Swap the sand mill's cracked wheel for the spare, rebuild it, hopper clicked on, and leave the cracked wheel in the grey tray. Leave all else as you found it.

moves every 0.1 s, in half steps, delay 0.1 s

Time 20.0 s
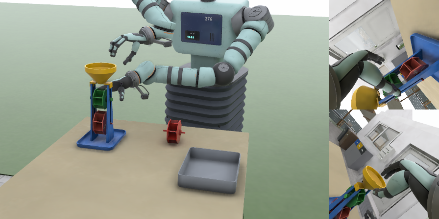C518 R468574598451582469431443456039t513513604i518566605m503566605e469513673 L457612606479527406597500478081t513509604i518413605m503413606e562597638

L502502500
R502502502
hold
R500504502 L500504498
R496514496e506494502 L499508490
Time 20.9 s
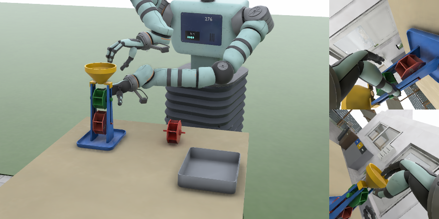C518 R465579596451582470431443457039t513513604i518566605m503566605e471515671 L455615600479527406598501478081t513509604i518413605m503413606e561596637

R488524495t500503500i500497500m500497500 L491514458
R494514496t500509500i500491500m500492500 L492512466
R498506500t500512500i500488500m500489500 L495508476t500494501i500503501m500502500
Rt500506500i500493500m500494500 L497506486t500488501i500509501m500508500
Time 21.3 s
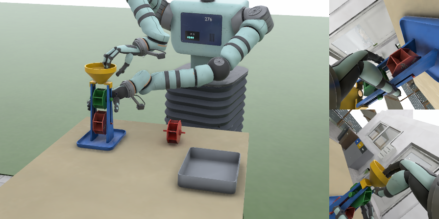C518 R462583594451582470431443456030t513518604i518561606m504561605e471518670 L453617591478527406598501478081t513509604i518413605m503413606e557592637

Rt501512497i500492498m500496499 L500504494t499486500i500511500m500511499
R502500502t500501500i500497500m500498500 Li500509500m500511500
R502498502t499502500i500496500m500496500 Lt499500500i500501499m500505500
Lt500498500m500501500
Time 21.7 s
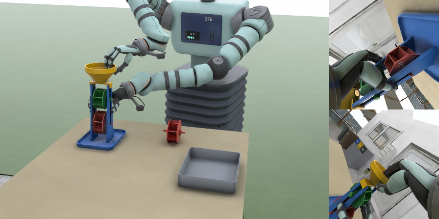C518 R462583594451582469431443456014t513527604i518552605m504555605e471518670 L453618590478527406597501478061t513496604i518423606m504423605e556591638

Rt499502500i500495500m500496500 L500504500t502472497i500515500m500508500
Rt500503500i500495500m500496500 Lt504450485i499531496m500516498
Ri500495500m500496500 Lt507441473i499540490m500523495
Rt500503500i500495500m500496500 Li499540490
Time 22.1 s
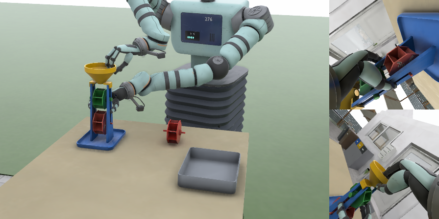C518 R462583594451582469431442456008t513528604i518548605m504550605e471518670 L453618590478527406597501478056t512493604i517425605m503424605e556591638

Rt500503500i500495500m500496500 Li500542489m501525495
Rt500503501m500496501 Lt508444472m501524495
Rt500503500i500500499m500496500 Li503542489m501521497
Rt500503499i500495498m500498499
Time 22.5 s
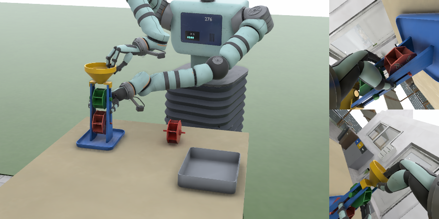C518 R462583594451582469431443457002t513530605i518545606m504546606e471518670 L453618590479527406597500478054t512492604i514425605m503426604e556591638

Rt503525488i498480491m500492495
Rt507540471i496469480m501486490
Rt510546460i496464473m501483488
Rm502484490
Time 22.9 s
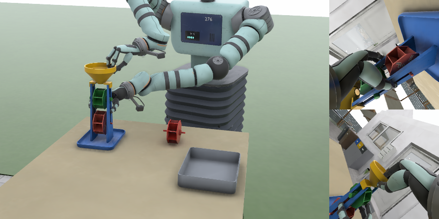C518 R462583594451582469431443457000t513533604i518542605m503543604e471518670 L453618590478527406597502478054t514493604i526425606m507427604e556592638

R502496500i496465473 L502512500
R502492500m501484490 L502516500
R502486502 L502522500
R504480502 L500524500
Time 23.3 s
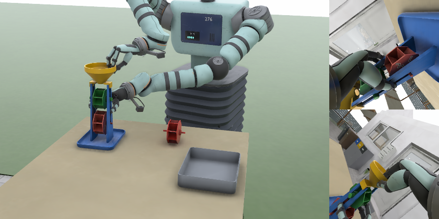C518 R462582594451582469431443457000t514533604i518541605m503542604e471518670 L453618590478526406597503478054t512493604i527425605m505427604e556592638

R502484500t507542467i496469478m501487492 Lt510443472i490542488
R498486498t505538474i497473483m501489494 Lt509443472i490540490m500521496
R496490498t504537476i497474484m501490494
R498492500 L500516498
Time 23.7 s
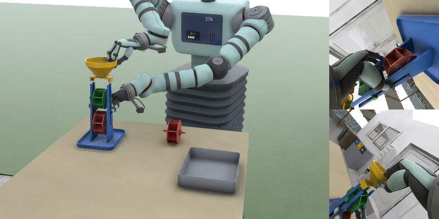C518 R463578595451582469431442457000t513532604i518542605m503543604e471515671 L453619590477527406597503477054t507492604i522424606m501426605e555592639

hold
hold
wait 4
R498502498
hold
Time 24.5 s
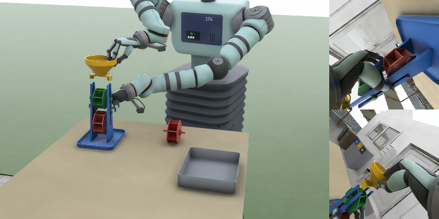C518 R463577595451582469431442457000t513532604i517541605m501543604e471514672 L453619590477527406597502477054t507492604i521424606m501426605e556592638

hold
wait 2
L500512498t511446476i496540490m503521496
R498492500500498498500 L500504498t505471495i498520499m502510499
R494482498500496496500 L500496498t500501500i501500500m500500501
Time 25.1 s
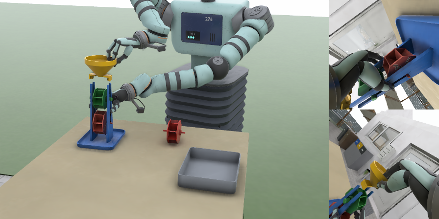C518 R462577594451582469431442456000t513532604i518541605m501543604e471514672 L453619590477527406597502477054t507492604i520424606m501426605e556592638

R483474489 L500494498i501499500m500499500
R473470480500498498500 Lt499501500i500499500m499498500
R456470465 Lt499500500i499498501m499498500
R439470452 Lt499501500i500497500m499497500
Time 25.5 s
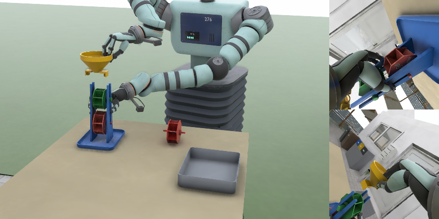C518 R458572591454583469430444455000t513532604i518541605m501543604e468512674 L453619590478528406597501478060t508496604i521422605m501424605e556592638

R428470444t506541470i497471481m503488493 Lt501510500i498492499m501491500
R426470442t507544464i496468477m503486491 L500502502t504514500i498490498m502489500
R430472444t509547459i496466474m503484490 L501500512t504509500i497493499m503493500
R439474452 L503498524500498500500t504503500i498499500m502499500
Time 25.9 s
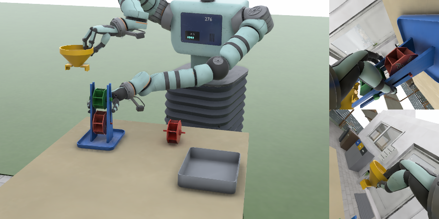C518 R444565579454583469430445455000t512532604i518541605m503543605e465518673 L453618590478527406597501478077t509504604i520414605m501416605e556592638

R456480467 L508494538500496500500t502498501i499503501
R473488480 L509486546500496500500t501497501m501503500
R490494493 L506472534500496500500t501493500i500507500m501508500
R500498500 L505460516t501489500i500511500m500512500
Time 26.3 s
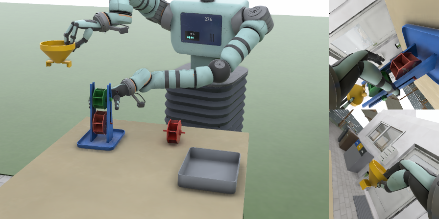C518 R433561571454583469430445455000t513532604i518541605m503543605e465525669 L454616597480528406598500480080t512507604i518413605m503415605e558595639

L502458502t500490500i500512500m500511500e499476480
L500462492t500493499i500505500m500505500
L497474488i500505500m500503500
L497488486t501487500i499509500m500505500
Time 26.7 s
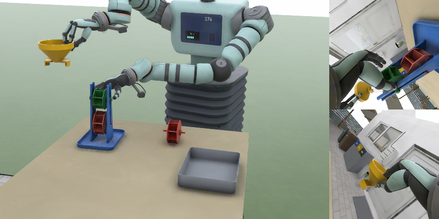C518 R432560570454583469430444455000t513532604i518541605m503543605e465526669 L454607598481528406598500481056t513495605i518426605m503427605e559593636

L499496490t500499500i500502500m500502500
hold
Li500497500
Lm500499500
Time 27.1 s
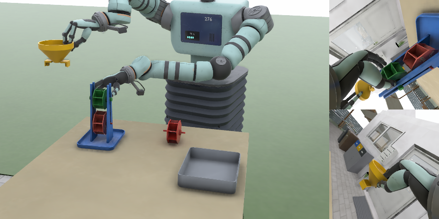C518 R432560570454583468430444455000t513532604i518541605m503543605e465526669 L454605596481528406598500481048t513490605i518429605m503429605e558591636

hold
hold
R504502504
R506500506
hold
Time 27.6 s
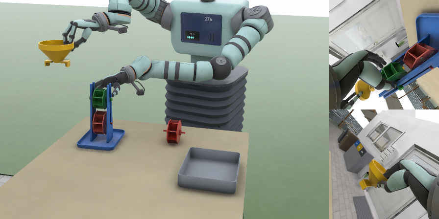C518 R433560570454583469430444455000t513532604i518541605m503543605e465526669 L454605596481528406598500481052t513493604i518428605m503429605e558591636

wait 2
Lt500495500i500504500m500504500
Lt500490500i500510500m500510500
Lt500488500i500512500m500512500
Lt500492500
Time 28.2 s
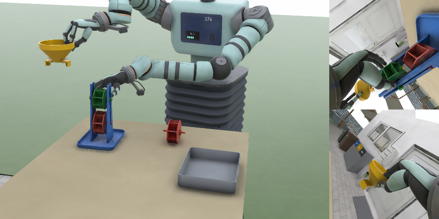C518 R433560571454583468430444455000t513532604i518541605m503543605e465525669 L454605596481528406598500481044t513489604i517432606m503432605e558591636

Lt500495499i500503499m500501499
Lt501485497i500507498m500503499
Lt502475493i500513496m500506498
Lt502475492i500515496m500508497
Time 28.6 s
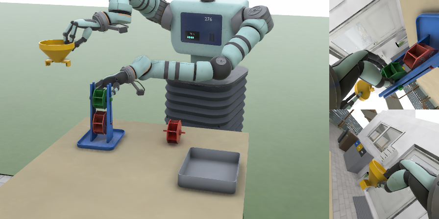C518 R433560571454583468430444455000t513532604i518541605m503543605e465525669 L454605596481528406598500481032t513483604i518438605m503438605e558591636

L502496502t502474492i499518495m500511497
L502484502
L502466502
L502442502
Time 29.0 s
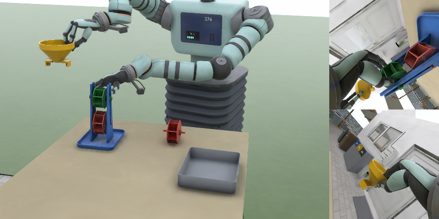C518 R433560571454583468430444455000t513532604i518541605m503543605e465525669 L454604596481528406598500481030t513482604i517439605m503439605e558591635

L502426502
L502420502
L502428504
L503446512504500500500
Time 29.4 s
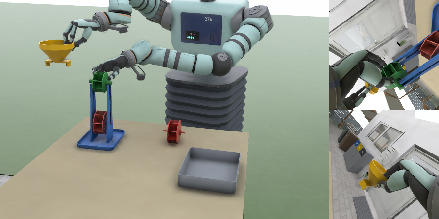C518 R433560571454583468430444455000t513532604i518541605m503543605e465525669 L454588596481528406598500481030t513482604i517439605m503439605e557586632

L503466524512500497500
L504484540520500497500e486484501
L507496552526500496500e485492509
L512502557532498494500e484490507
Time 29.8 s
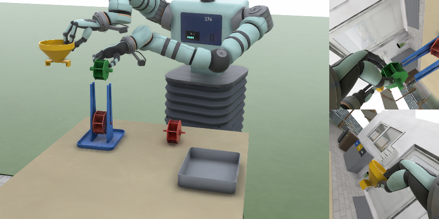C518 R433560571454583468430444455000t513532604i518541605m503543605e465525669 L454580601482536409598500480030t513482604i517439605m503439605e556583632

L517508555534500494500e492482496
L526522538534500494500e507486486
L537536516532498494500e524488474
L550554493530498496500e545488457
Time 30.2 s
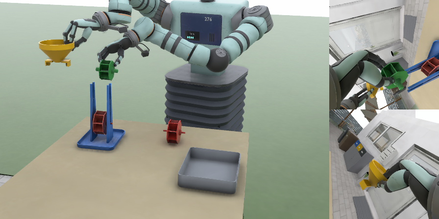C518 R433560571454583468430444455000t513532604i518541605m503543605e465525669 L458583613484558420598501481030t513482604i517439605m503439605e556583632

L559566474526500496500e559498456
L564572460524500495500e564514468
L565574456522500495500e565522476
L563574456522500497500e563522480
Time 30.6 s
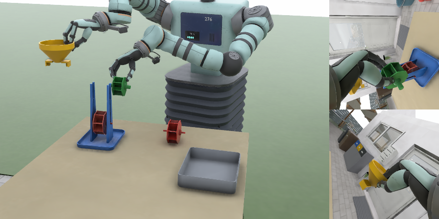C518 R433560570454583468430444455000t513532604i518541605m503543605e465525669 L470596609487573433598501481030t513482604i517439605m503439605e568585624

L561574456522498497500e559518484
L561572456520500497500e555512489
L556568461518500497500
Rt509547458i496467475m501485490 L544560471514500497500
